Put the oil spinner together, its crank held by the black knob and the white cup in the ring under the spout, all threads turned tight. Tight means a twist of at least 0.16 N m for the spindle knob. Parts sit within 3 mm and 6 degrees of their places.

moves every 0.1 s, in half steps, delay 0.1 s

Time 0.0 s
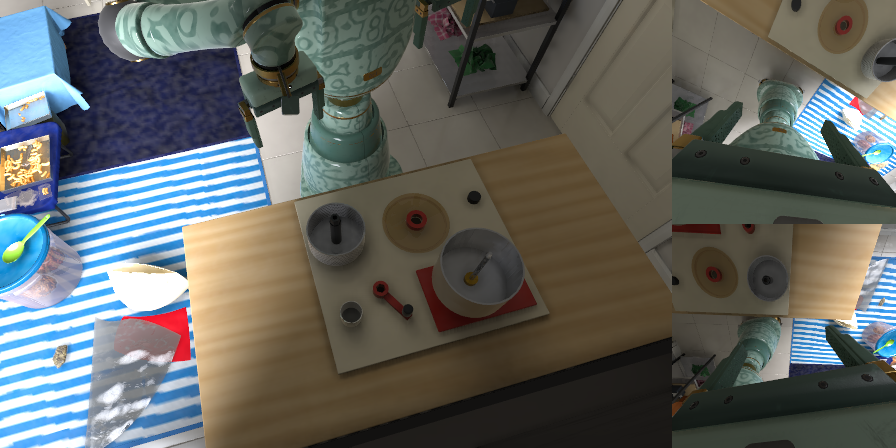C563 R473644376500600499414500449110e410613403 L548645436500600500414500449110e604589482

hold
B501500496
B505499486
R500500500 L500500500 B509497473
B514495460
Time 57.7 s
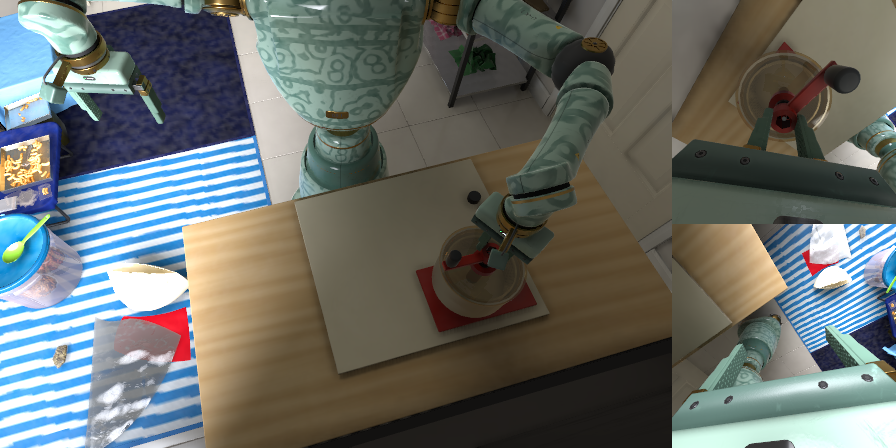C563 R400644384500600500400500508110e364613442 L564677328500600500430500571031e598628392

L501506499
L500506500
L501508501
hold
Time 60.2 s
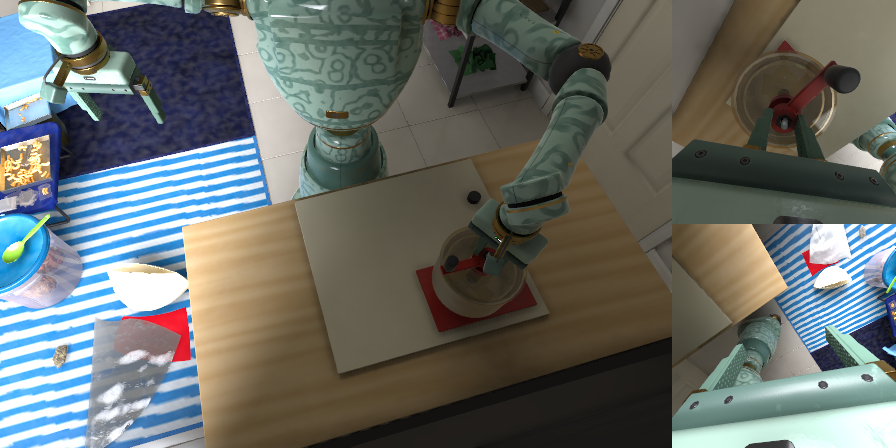C563 R400644384500600500400500508110e364613442 L564682328501600501430500571031e597631392

L501508501
L501508501501500499500
L500500500500500500500
hold
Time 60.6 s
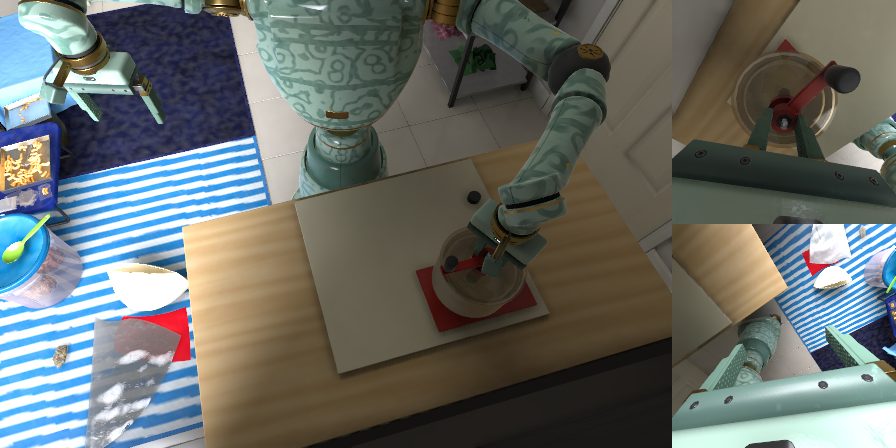C563 R400644384500600500400500508110e364613442 L564682328502600501430501571031e597630391

hold
hold
hold
L500500500500500500515
hold
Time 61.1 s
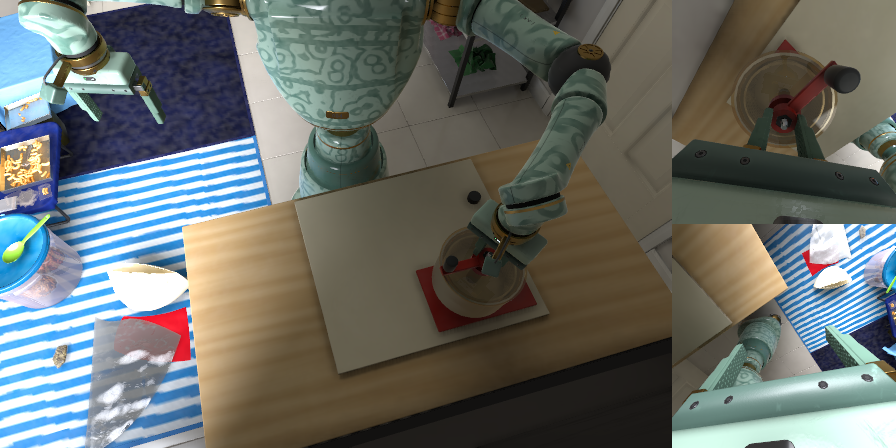C563 R400644384500600500400500508110e364613442 L564682328502600501430501571031e597630392

hold
hold
L501496501500500500510
L501482501
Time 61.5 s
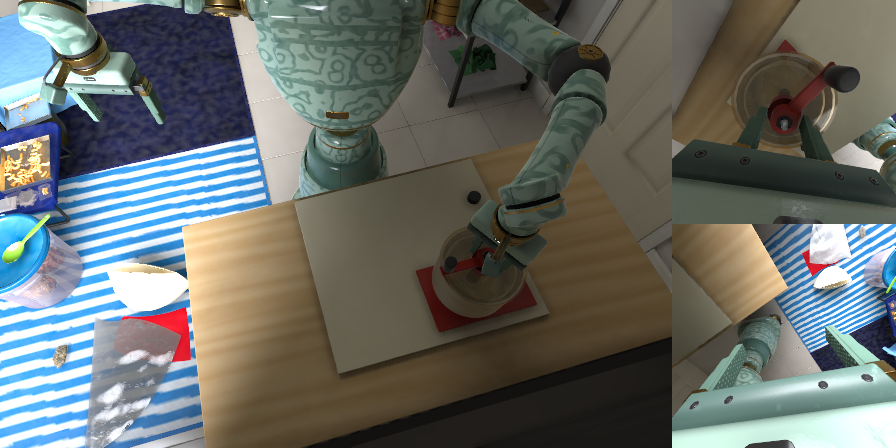C563 R400644384500600500400500508110e364613442 L564682328502600501430501571046e597630391

L503466503
L508464512499496501500
L517476528500492500500
L533498554500482500500
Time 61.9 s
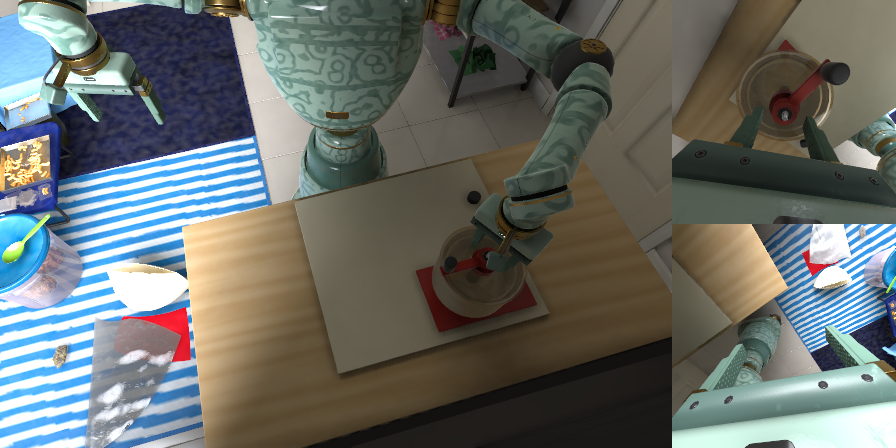C563 R400644384500600500400500508110e364613442 L565676329501600501429501571056e598628392

L543520580500470500500
L544542600501454501500
L538558605501442501500
L528572606501434501500
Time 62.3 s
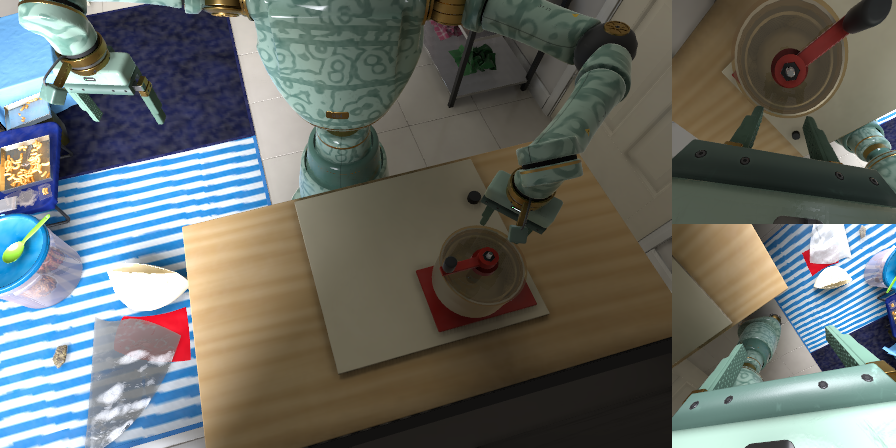C563 R400644384500600500400500508110e364613442 L573680344501600500416501554056e612629404

L520580603501430501500
L514586603501428501500
L510586598500430503500
L505582589500440503500
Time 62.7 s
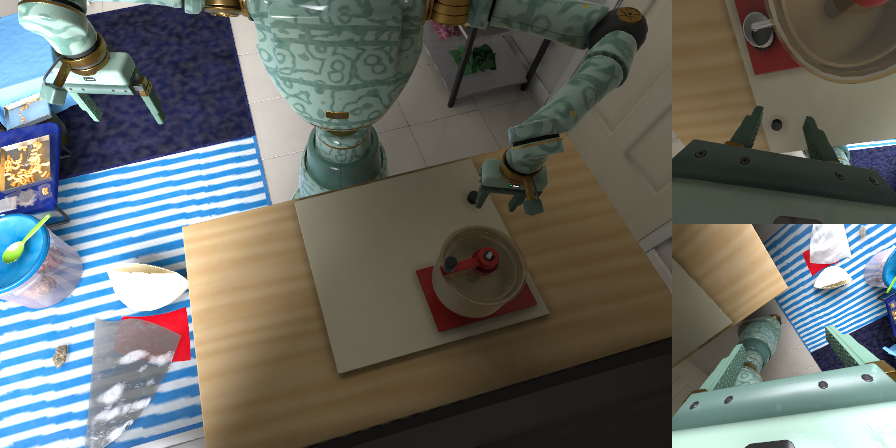C563 R400644384500600500400500508110e364613442 L578696365501600500400501506056e624634421

L503576581501452501500
L502564565501466501500
L502550552501478501500
L502534538500488500500
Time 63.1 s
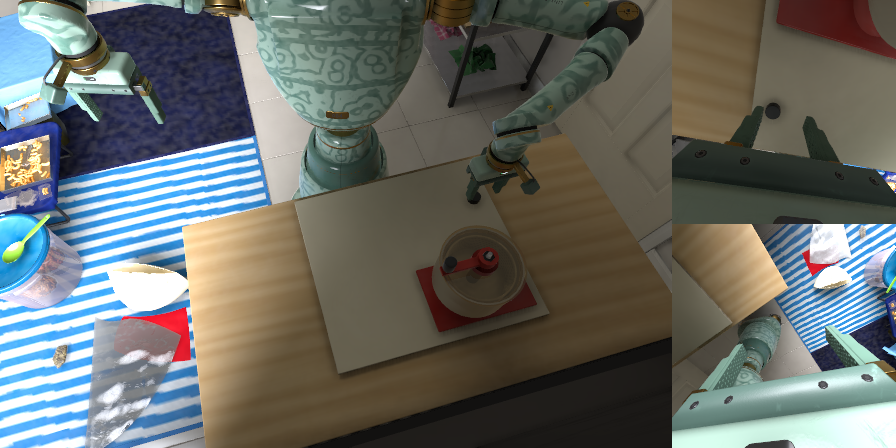C563 R400644384500600500400500508110e364613442 L579713382500600500404500470056e629639432

L503522524500494500500
L502510511
hold
hold
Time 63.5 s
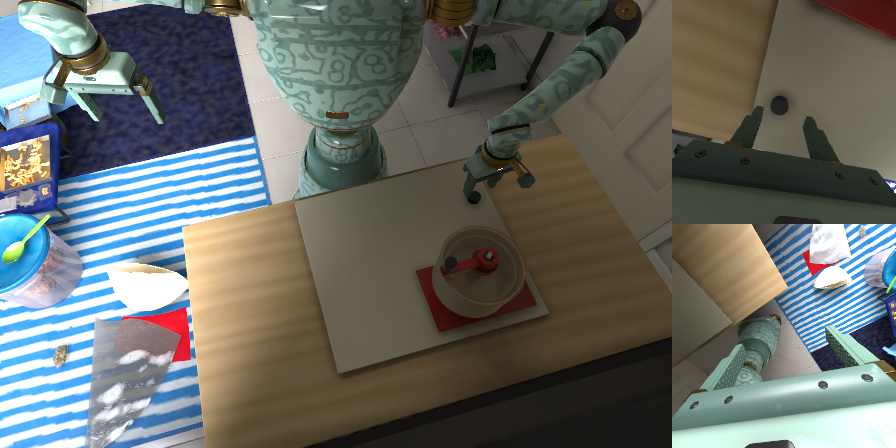C563 R400644384500600500400500508110e364613442 L579718388500600500406500465056e630640435

hold
hold
L503520506500506500500
L507542510500510500500
L505550509500508500500
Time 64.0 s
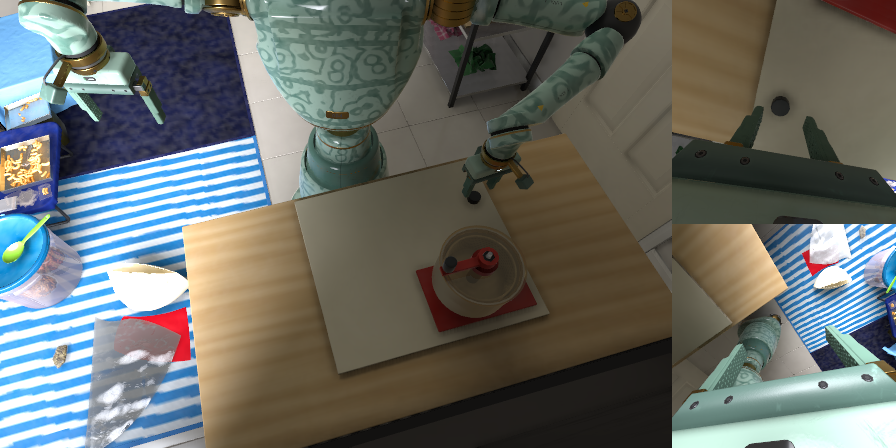C563 R400644384500600500400500508110e364613442 L579721389500600500405500467056e630641435

L503548506500504500500
L500536503500502500500
L501522501
L500510500
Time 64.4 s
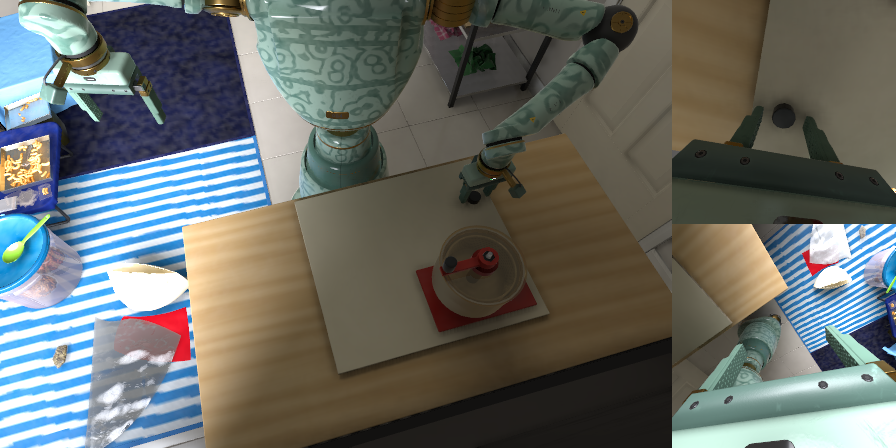C563 R400644384500600500400500508110e364613442 L580730390500600500404500470056e629643433

hold
hold
L501500501500500500469
hold
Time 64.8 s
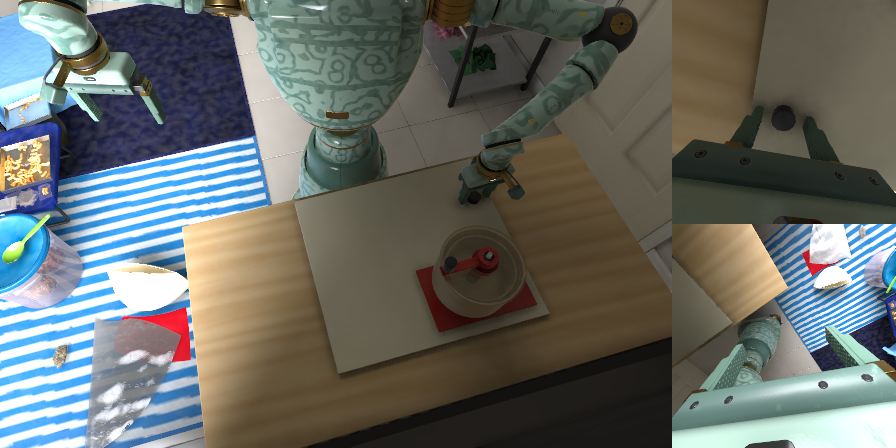C563 R400644384500600500400500508110e364613442 L580731390500600500404500470056e629643433

hold
L500498500
hold
L500498500500500500494
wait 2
L499480499500498500500
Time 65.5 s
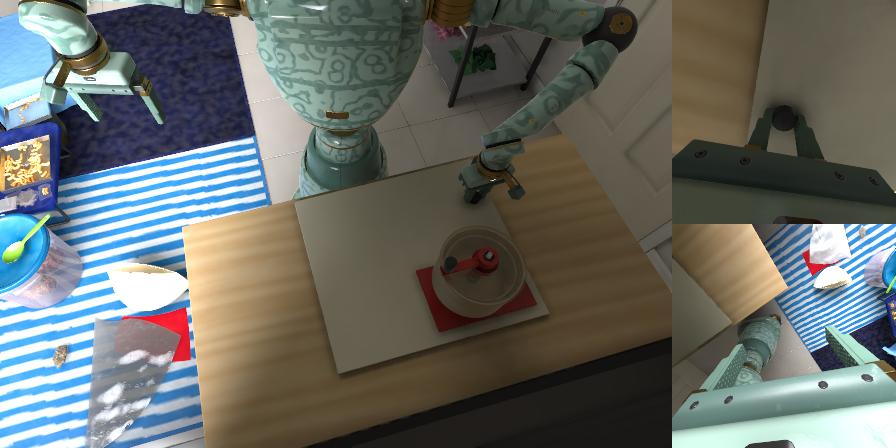C563 R400644384500600500400500508110e364613442 L580731390500600500404500470030e629643433

L499456493500496500500
L497432476500486500500
L495416459500474500500
L492402440501458499500e492476470
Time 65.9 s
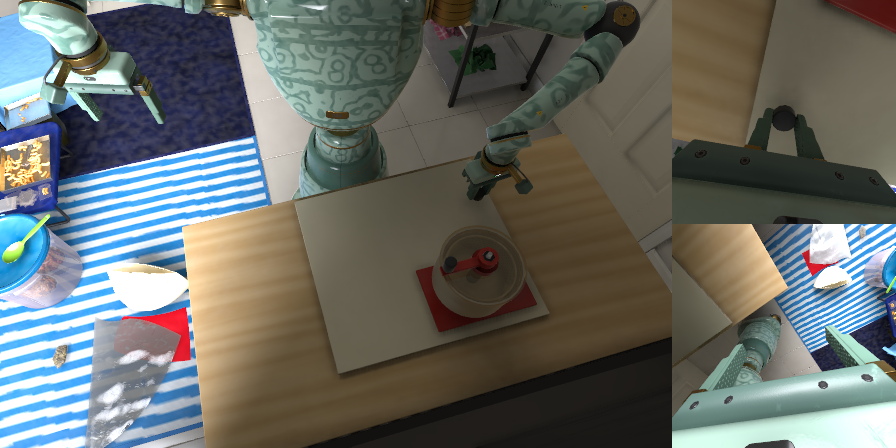C563 R400644384500600500400500508110e364613442 L580720386500600500407499463030e629641434

L491398430501446499500e485470457
L487396423501436499500e480466448
L483400421500430500500e473462441
L482402417500426500500
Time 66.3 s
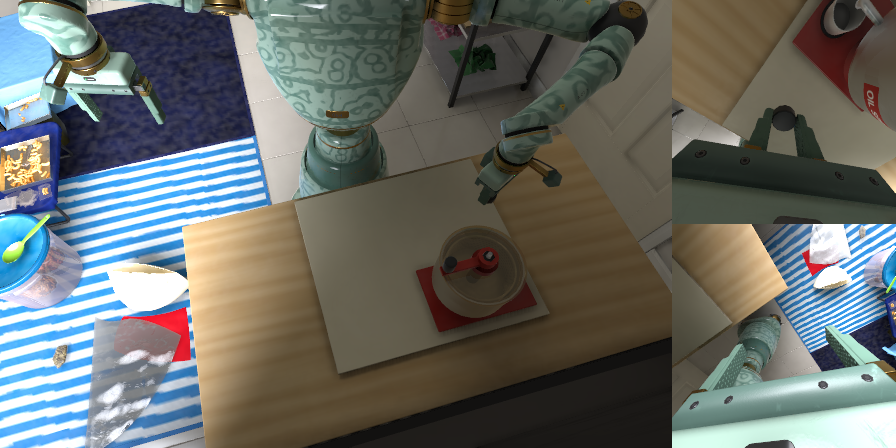C563 R400644384500600500400500508110e363612443 L577699371500600500430500429030e626636426

L480404413500422500500
L476412408500426500500
L472420404500430500500
L468440405499442499500
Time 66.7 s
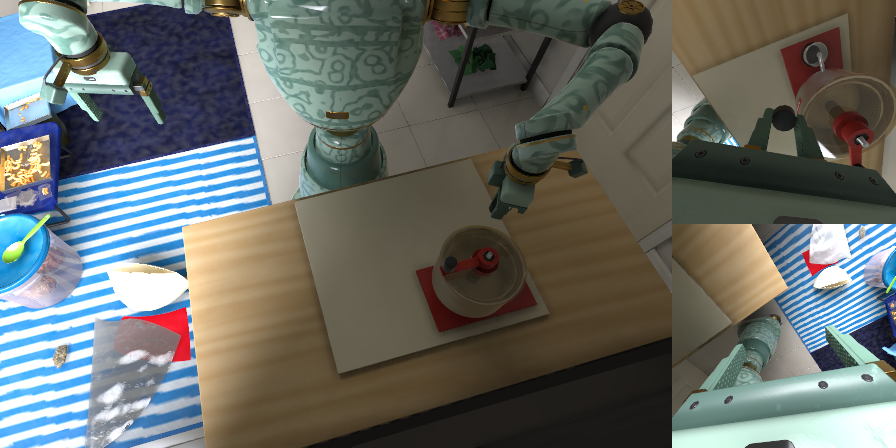C563 R400643384500600500400500508110e364613442 L573679352499600501477501403030e618626412

L468458408499454499500
L472484421499468499500
L475502434500478500500
L483512454499486501500
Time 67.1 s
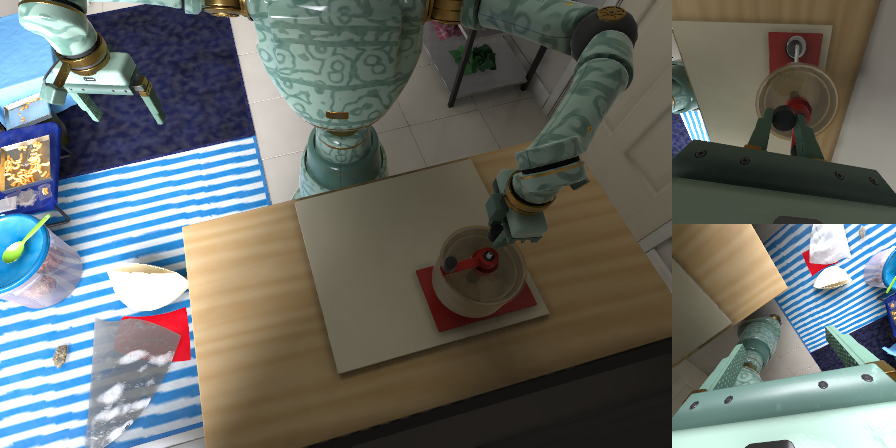C563 R400644384500600500400500508110e364613442 L566672334500600501508501400030e603619398

L490512471497494500500
L496508487
L500504497
L500502500500500500500
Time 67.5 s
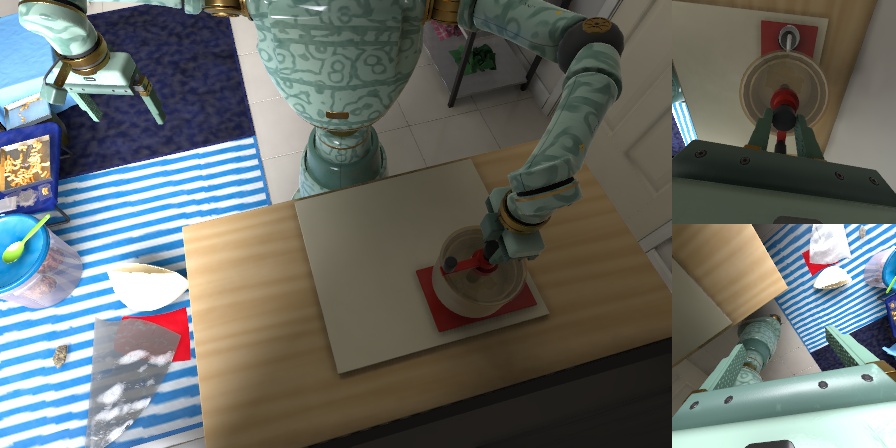C563 R400644384500600500400500508110e364613442 L564673328500600500513500401030e596619393

hold
L501500501
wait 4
L500500500
L503504500
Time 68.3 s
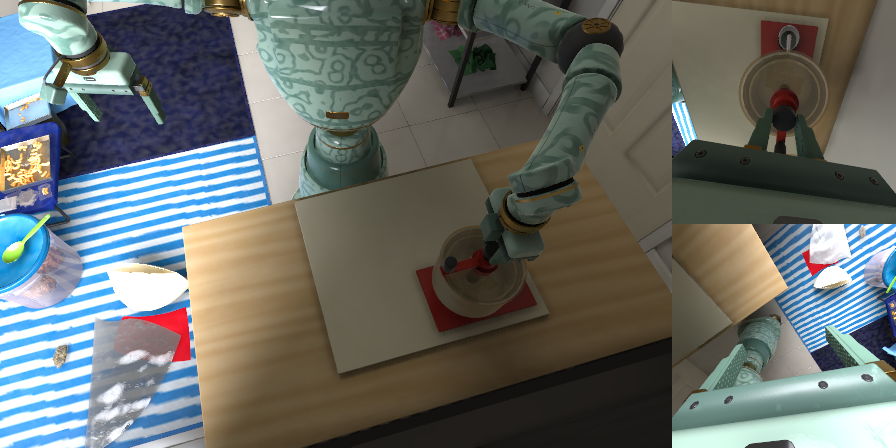C563 R400644384500600500400500508110e364613442 L564674328500600500513500401030e596620393

L501508501
L500510500
L500510500
L501510501
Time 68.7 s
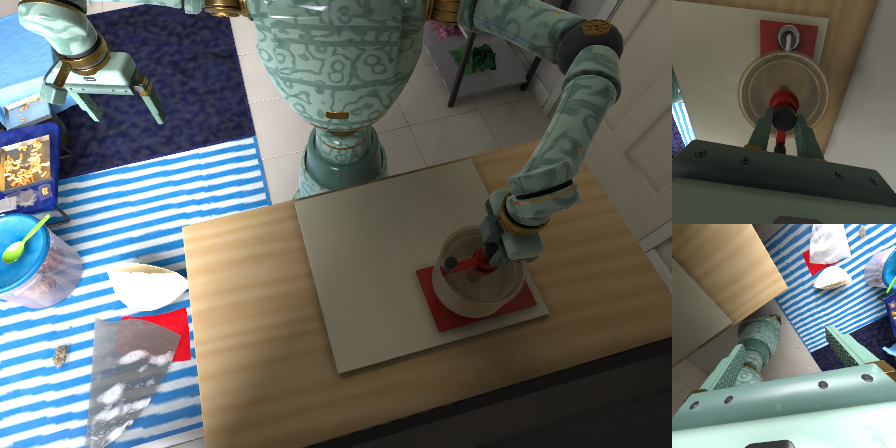C563 R400644384500600500400500508110e364613442 L564675328500600500513500401030e596620393

L501506501
hold
L501498501
hold
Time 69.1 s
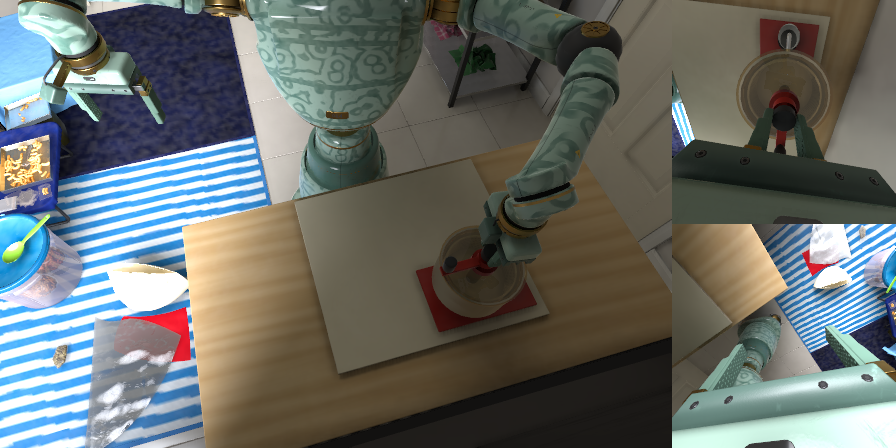C563 R400644384500600500400500508110e364613442 L564676328500600500513500401030e597621393

hold
hold
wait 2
L503500500499532499500
L503500500499568499500
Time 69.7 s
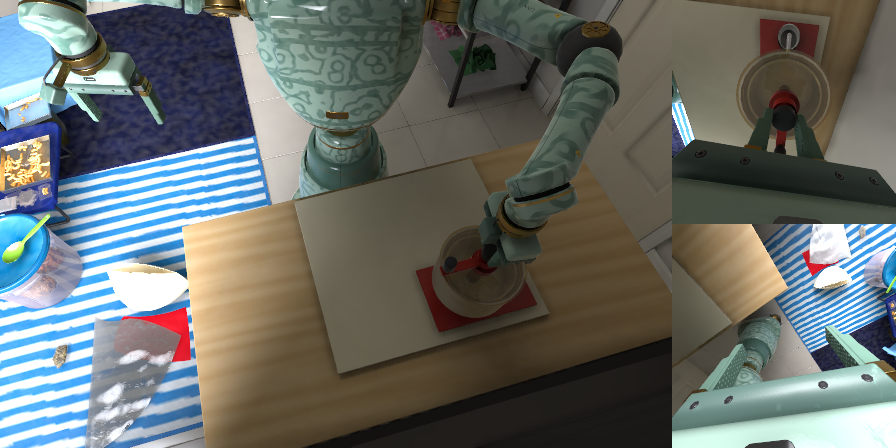C563 R400644384500600500400500508110e364613442 L564676328500600500511500401030e597621393

L503500500499596499500
L503500500499612501500
L503500500499618501500
L503498500497620500500
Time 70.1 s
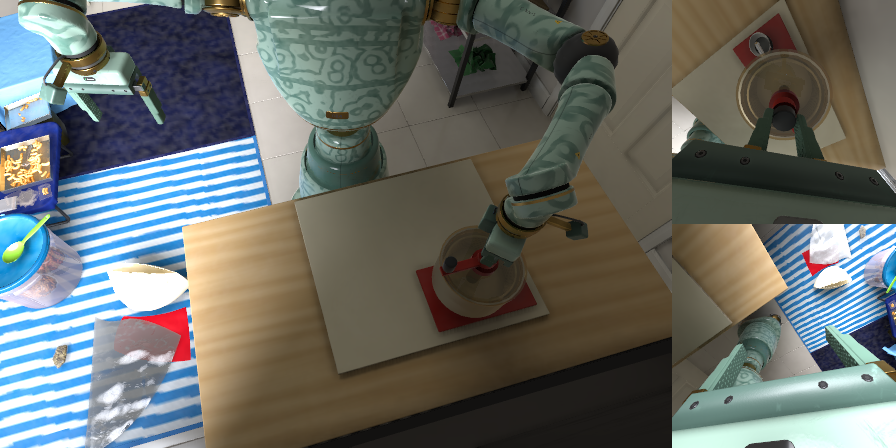C563 R400644384500600500400500508110e364613442 L564676328500600501442500419030e597625392

L503498500497618500500
L503498500497622500500
L504498499497620500500
L504498499499620501500
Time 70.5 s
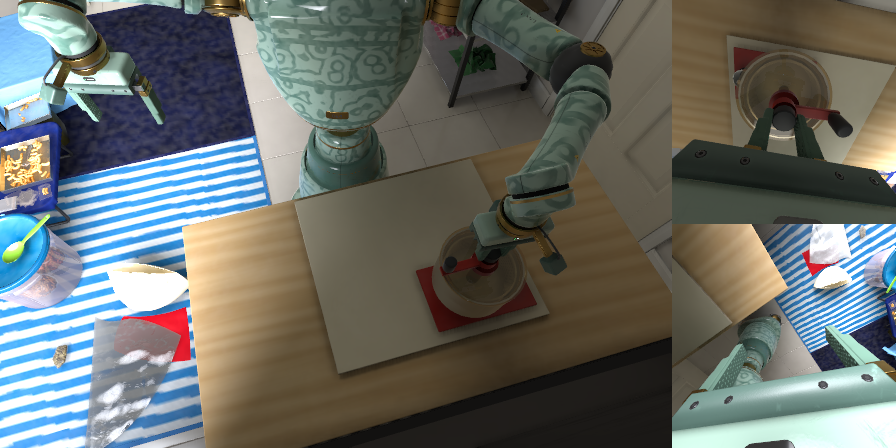C563 R400644384500600500400500508110e364613442 L564677328501600500400501492030e597630392

L504498499499622501500
L504498499499620501500
L504498499499618501500
L504498499497618500500
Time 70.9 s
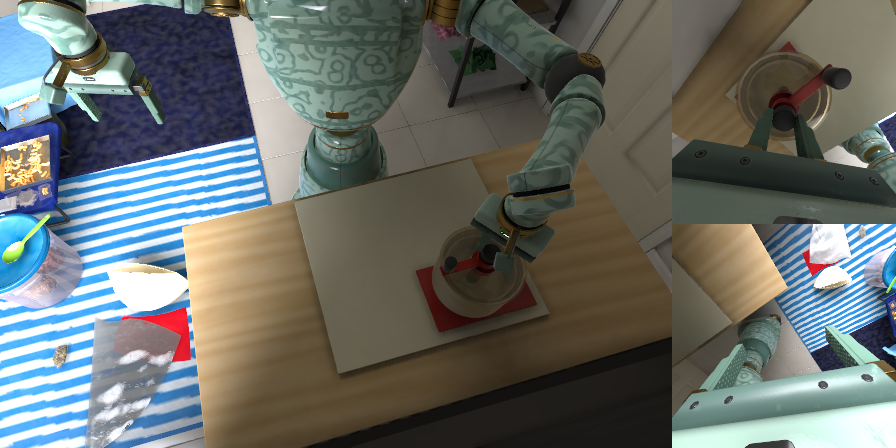C563 R400644384500600500400500508110e364613442 L564677328500600500430500571030e597635391

L506498497497622500500
L506496497499622499500
L506496497496618498500
L506496497496620498500
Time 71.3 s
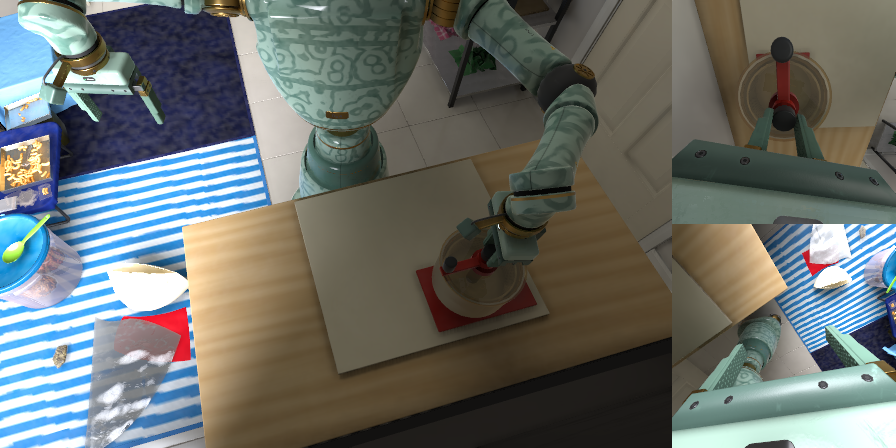C563 R400644384500600500400500508110e364613442 L564677328500600501510499599030e596640391

L506496497496620498500
L506496497496618498500
L504496496496618498500e496512498
L504496496497620500500e499504501
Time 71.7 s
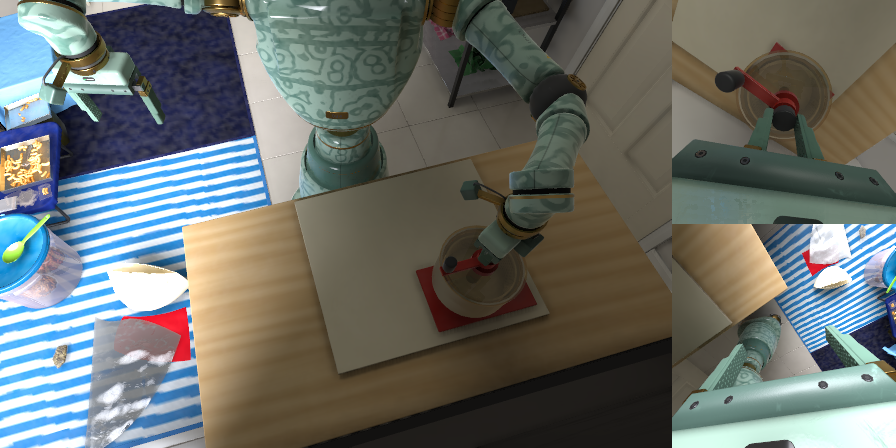C563 R400644384500600500400500508110e364613442 L564677328500600501583499556030e594644390

L504496496497620500500e500500500
L506496497497620500500e501500501
L506496497497620500500e504498502
L506496497497620500500
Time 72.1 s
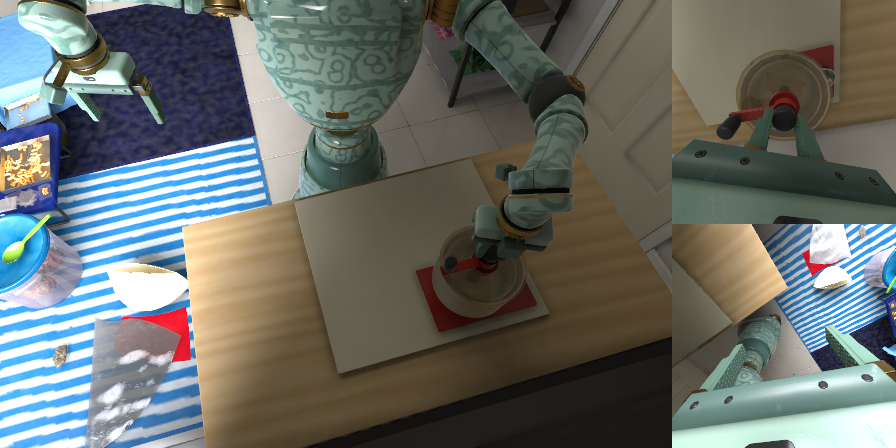C563 R400644384500600500400500508110e364613442 L564677328500600501599500484030e594645390

L504496499497620500500e500504500
L504496499497618500500
L506496497497620500500
L506496497497612497500e480534496
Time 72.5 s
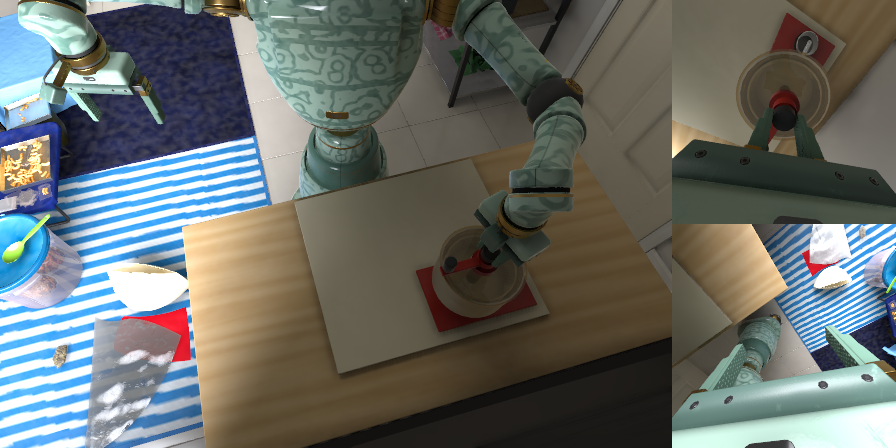C563 R400644384500600500400500508110e364613442 L564677328499600501540501408030e593646390

L506496497496570498500
L506496497497528500500
hold
hold
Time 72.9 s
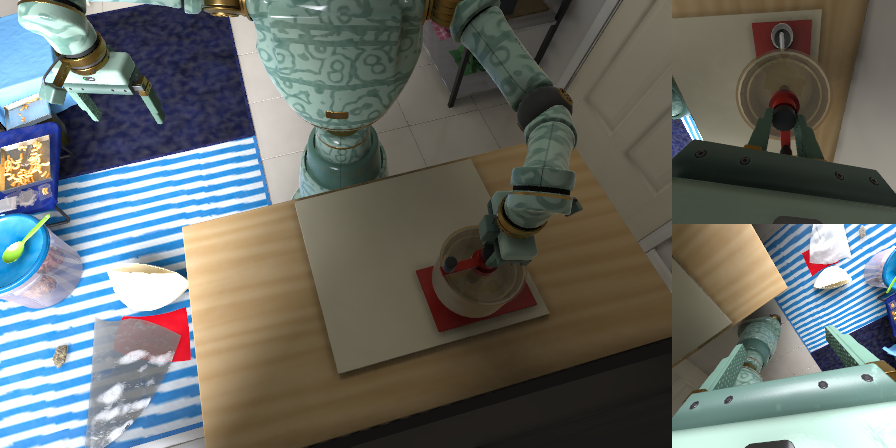C563 R400644384500600500400500508110e364613442 L564677328499600501498501400030e591651389

L503500500500500500500
hold
hold
hold
L501500501
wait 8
L501500501500500500510
hold
hold
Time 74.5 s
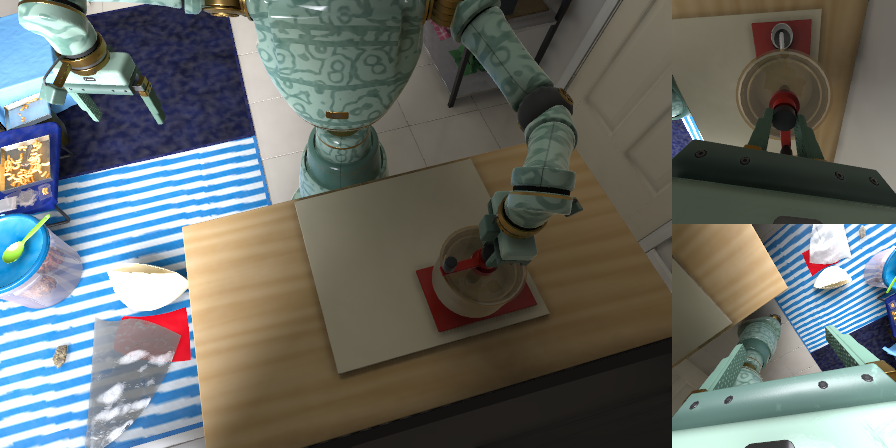C563 R400644384500600500400500508110e364613442 L564677328499600501498501400040e591651389

hold
L500498500499482499500
L499496499499444499500
L499496499499410501500
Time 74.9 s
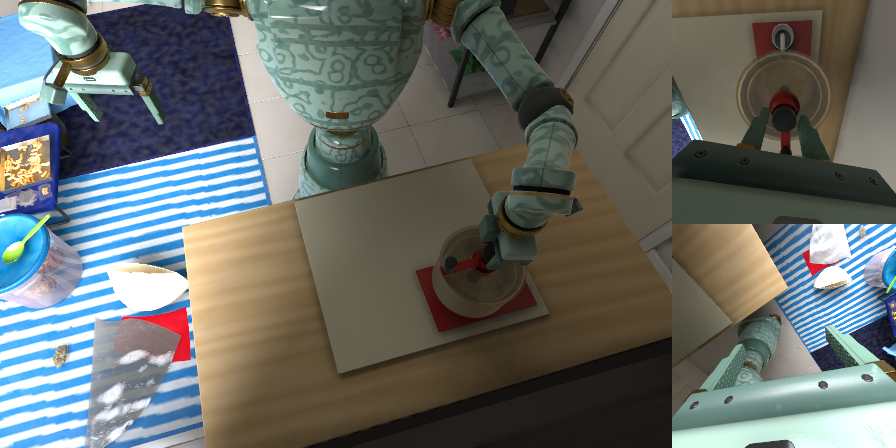C563 R400644384500600500400500508110e364613442 L564677328500600501503501400040e591651389

L501498499499392501500
L503500500501382501500
L501500501501380501500
L501498501501380501500
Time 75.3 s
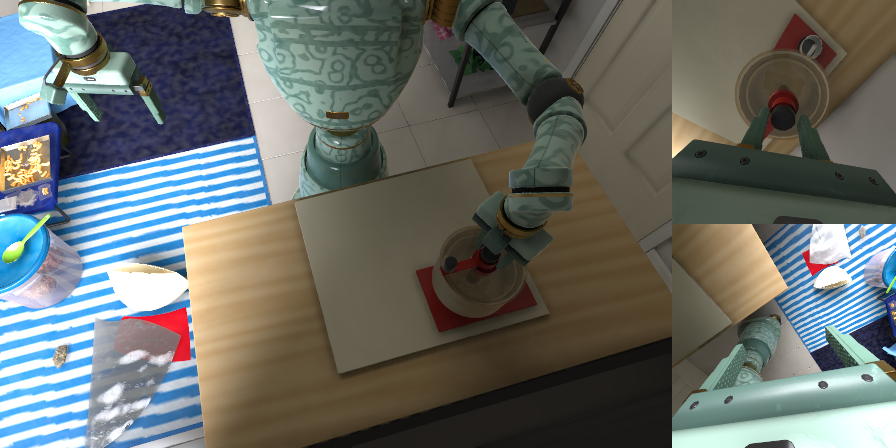C563 R400644384500600500400500508110e364613442 L564677328500600500570500429040e594645390

L501498501501380501500
L501500501501380501500
L501500501500380500500
L499498501500380500500
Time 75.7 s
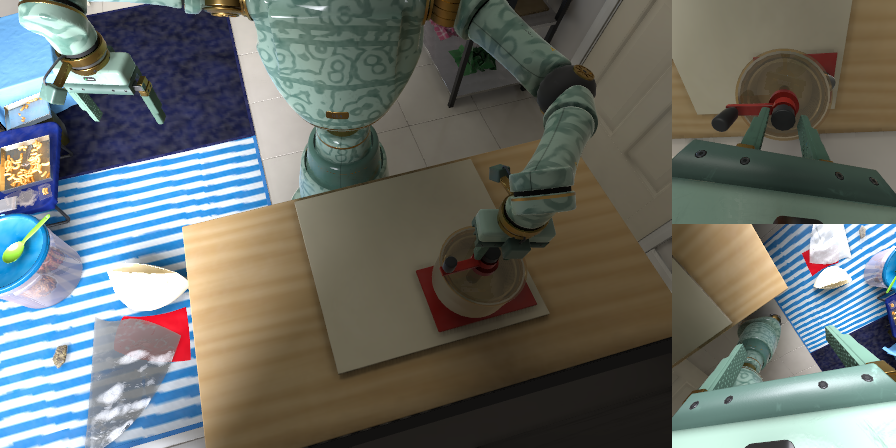C563 R400644384500600500400500508110e364613442 L564677328500600500600500510040e596640391

L500498503501380501500
L501498501501378501500
L501498501501380501500
L500500503501380501500
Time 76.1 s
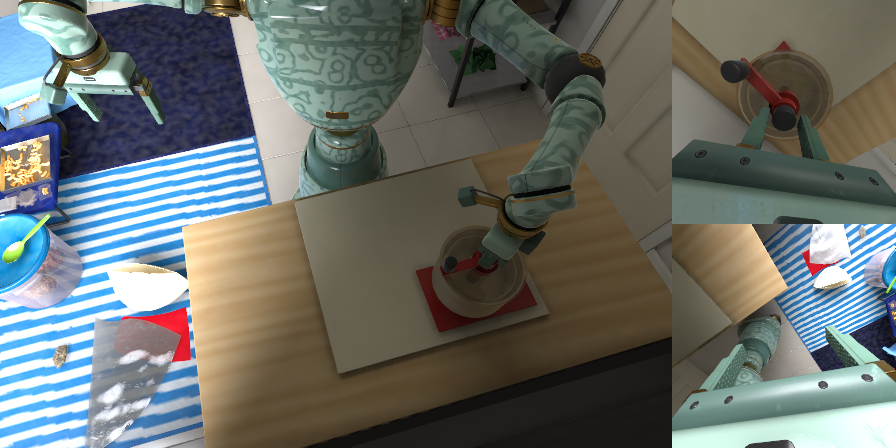C563 R400644384500600500400500508110e364613442 L564677328500600500555500583040e597634392

L500500503503378500500
L500498503501380499500
L500498503500380500500
L500498503501380501500
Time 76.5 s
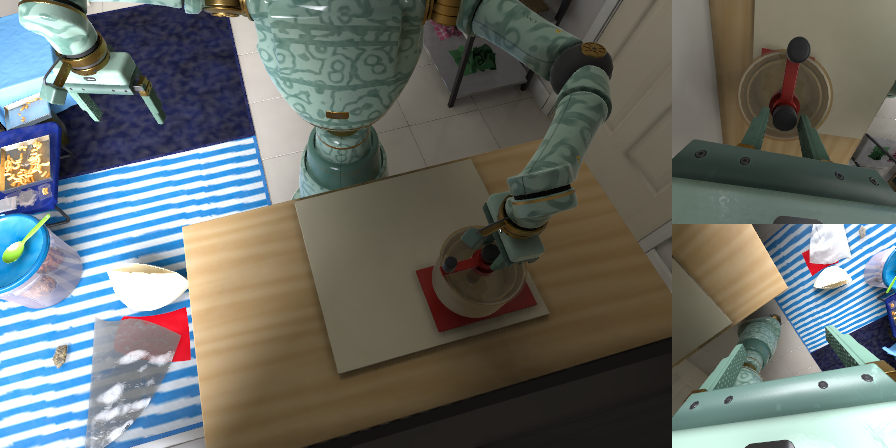C563 R400644384500600500400500508110e364613442 L565677328500600500470500595040e598629392

L500500503501378501500
L499500501501378501500
L499498501501380501500
L499498501503380500500
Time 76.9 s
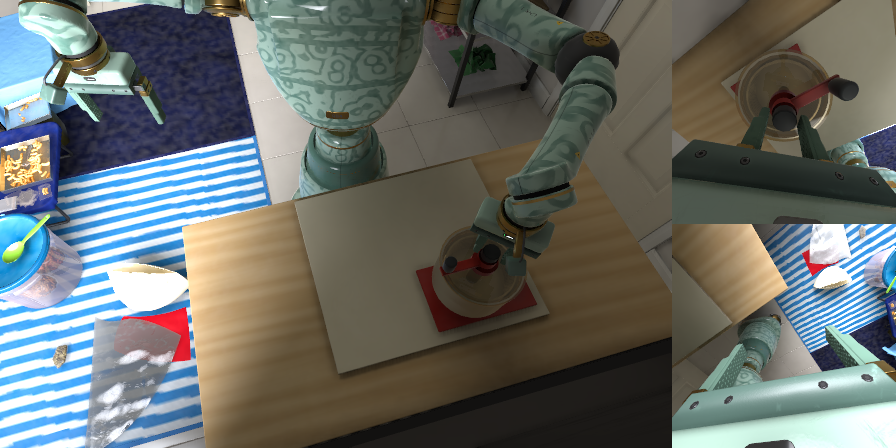C563 R400644384500600500400500508110e364613442 L564677328500600500407500537040e598625393

L499500501501380499500
L500500500500380500500
L500498500500380500500
L500498500501380501500
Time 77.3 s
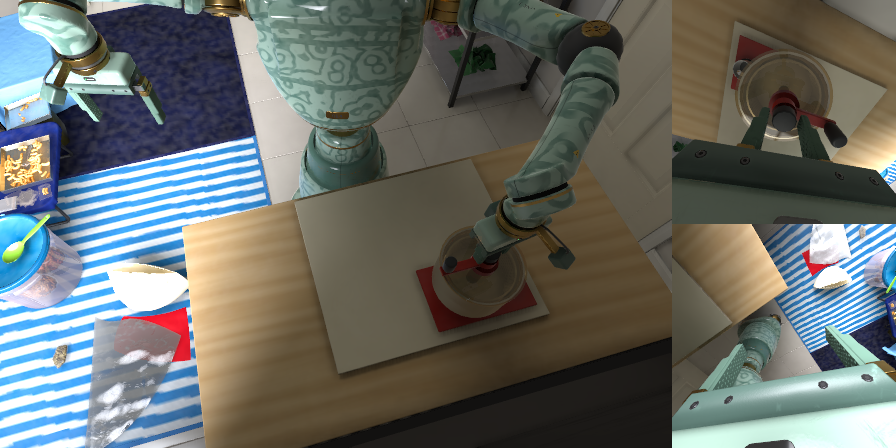C563 R400644384500600500400500508110e364613442 L564677328500600500408500461040e597620393

L499498501501378501500
L500500500501394499500
L500498500501424499500
L501498501500456500485
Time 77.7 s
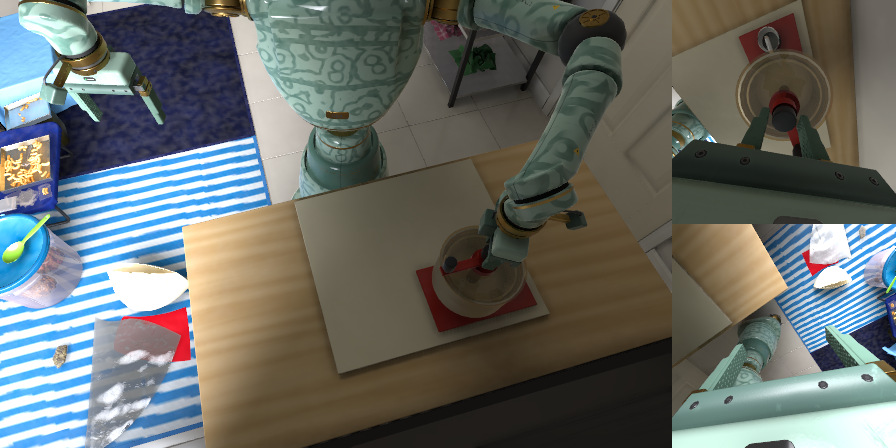C563 R400644384500600500400500508110e364613442 L564677328500600500479500402040e595615393

hold
L501500501500496500500
hold
hold
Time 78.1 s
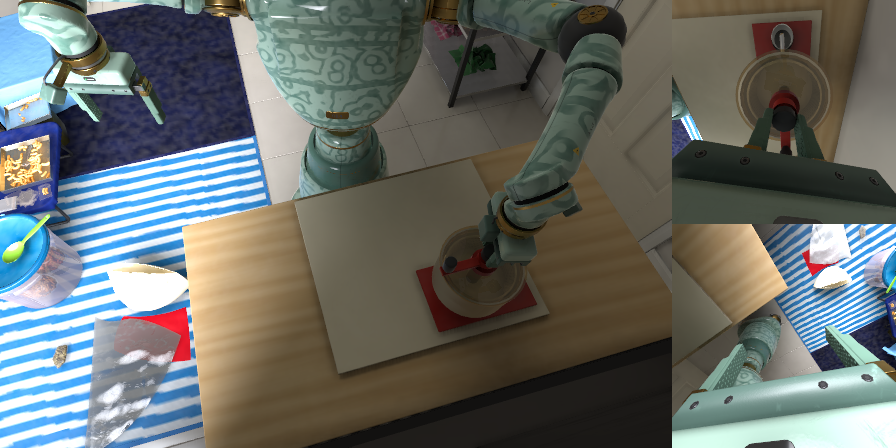C563 R400644384500600500400500508110e364613442 L564677328500600500499500400031e594614394

L501500501500500500493
L501500501500500500504
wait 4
L500500503500534500500
L500500503500570500500e506512500
L500500503499594501500
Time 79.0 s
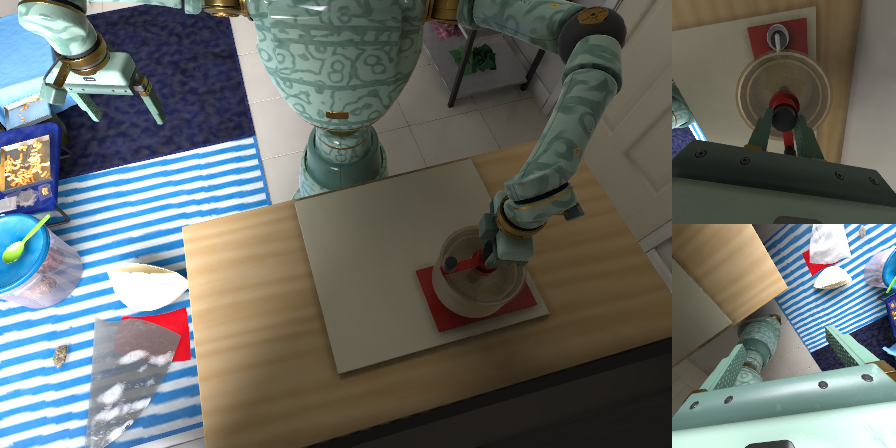C563 R400644384500600500400500508110e364613442 L564677328500600500483500401030e595615394

L500500503499608501500
L500500503499614501500
L500500503499616501500
L501500501499614501500
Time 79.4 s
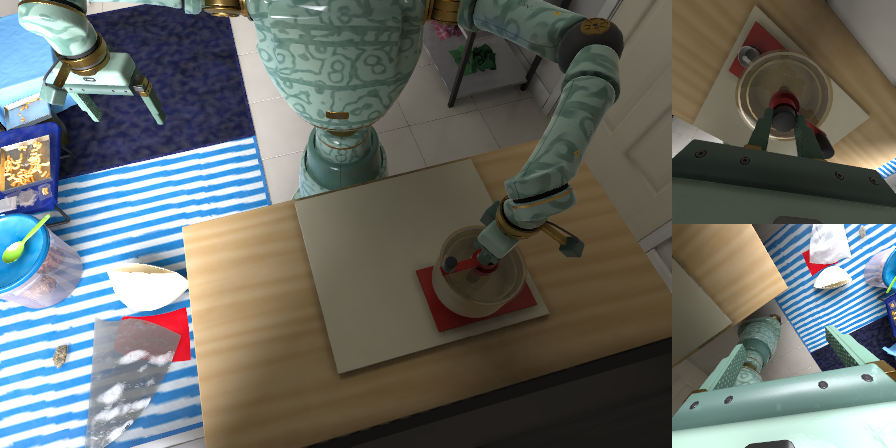C563 R400644384500600500400500508110e364613442 L564677328500600500418501442030e596619393

L501500501499616501500e507518502
L501498501499616501500
L501498501499616501500
L501498501499616501500
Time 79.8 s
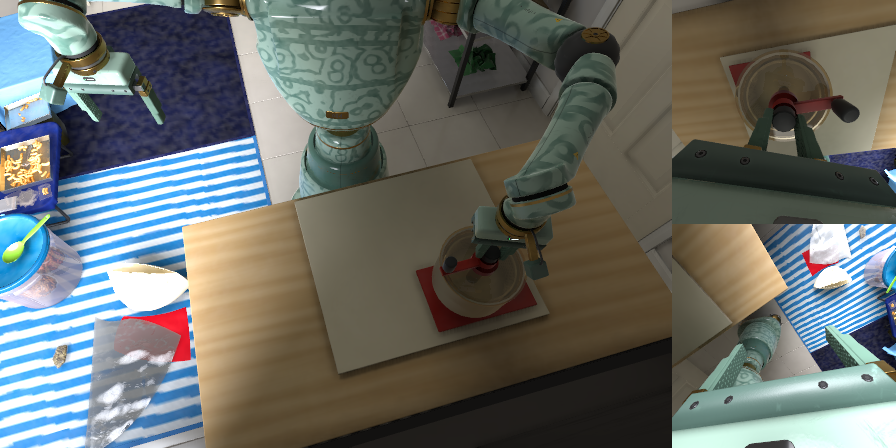C563 R400644384500600500400500508110e364613442 L564677328501600500403501522030e597624393

L501498501499616501500
L501498501499614501500
L503498500499614501500
L503498500500614500500
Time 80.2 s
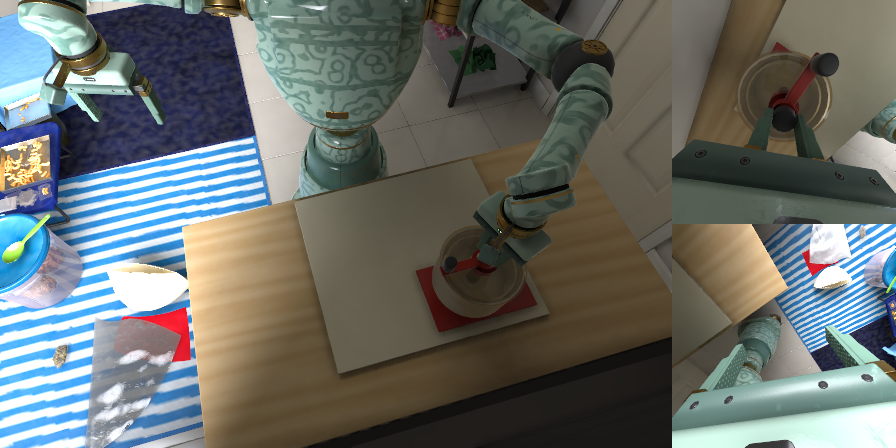C563 R400644384500600500400500508110e364613442 L564677328500600500452500588030e598629392

L503498500499616499500
L503498500497614500500
L503498500497614500500
L501498499497616500500
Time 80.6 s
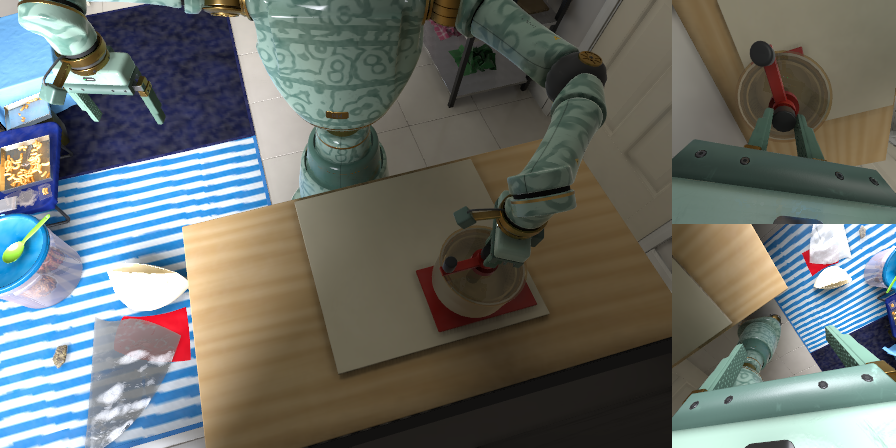C563 R400644384500600500400500508110e364613443 L564677328500600501534499594030e597634392

L501498499497614500500
L501498499497614500500
L501498499497614500500
L501498499496616501500
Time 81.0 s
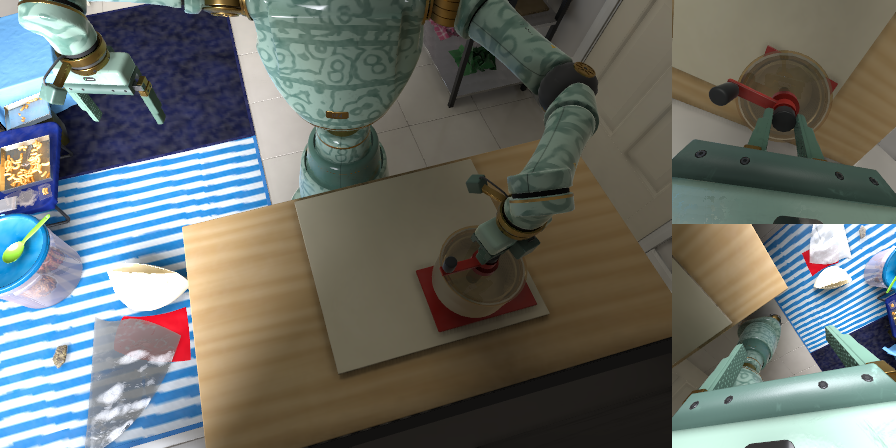C563 R400644384500600500400500508110e364613442 L564677328500600501593499538030e596639391

L501498499496614501500
L501498499497614500500
L501498499497614500500
L501496499497616500500
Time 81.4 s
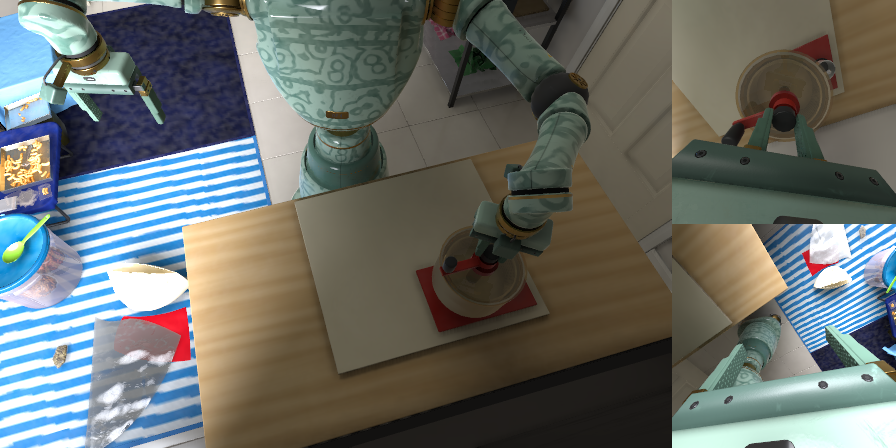C563 R400644384500600500400500508110e364613442 L564678328500600500590500456030e595644390

L500496500499616499500
L500496500499614499500
L500496500497608500500
L501496499497570500500
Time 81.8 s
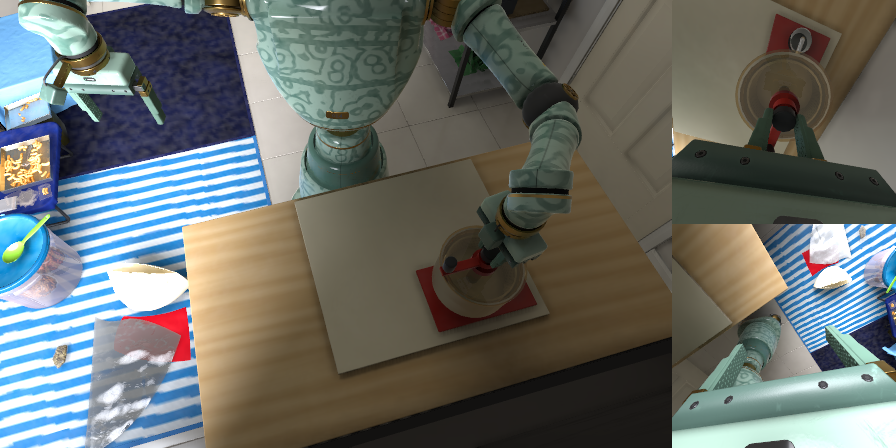C563 R400644384500600500400500508110e364613442 L564678328500600501527501404030e592649389

hold
L501496499497504500500
hold
hold
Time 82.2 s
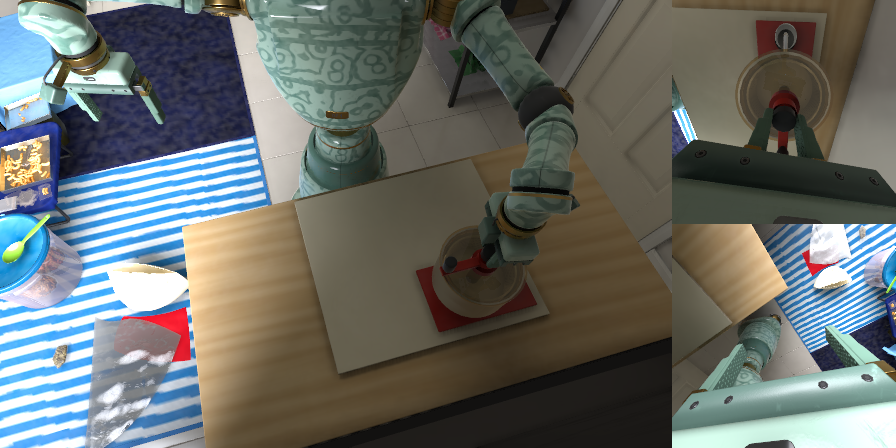C563 R400644384500600500400500508110e364613442 L564678328500600501506501400030e591651389

L501500501500500500500
hold
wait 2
L500500500500498500510
hold
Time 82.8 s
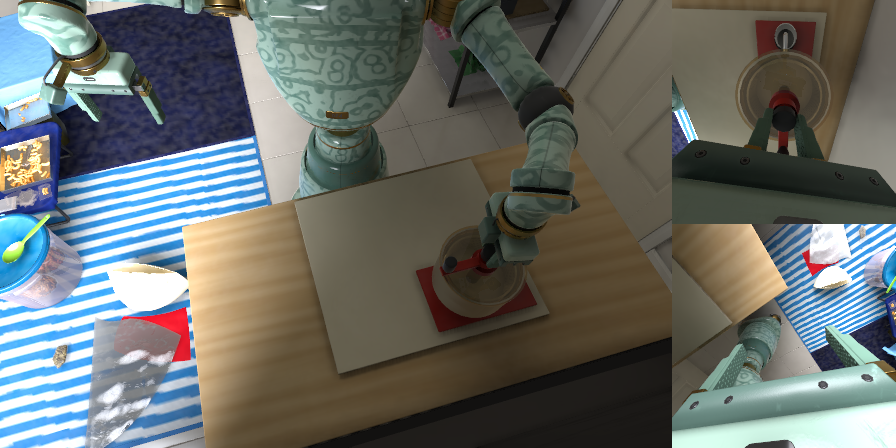C563 R400644384500600500400500508110e364613442 L564678328499600501506501400031e591651389

L500498500500496500500
L499498501499468499500
L499498501499430499500
L500498500499402501500
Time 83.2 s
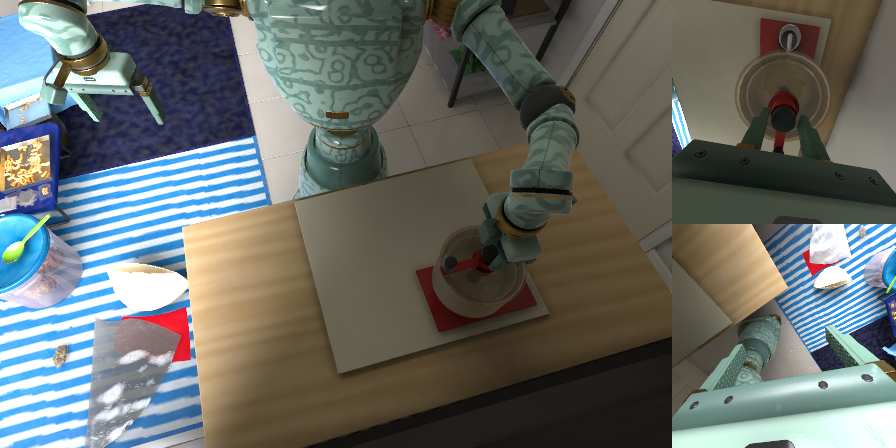C563 R400644384500600500400500508110e364613442 L564678328500600500522500403040e591650389

L501498499500386503500
L500498500501380501500
L501498501501378501500
L501498501501380501500
